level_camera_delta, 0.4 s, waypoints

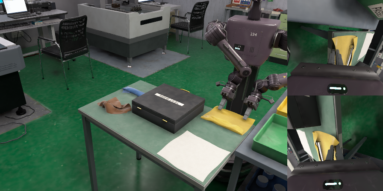R 479 779 1259, -45 74 -49, 50 67 55, 8. L 593 779 1155, -45 74 -49, -50 -67 -55, 2. Base. Camera 797, 1 48 88, 100 -1 0

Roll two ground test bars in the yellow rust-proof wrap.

R503504503500500500498 L502503503500500500498 B500500500
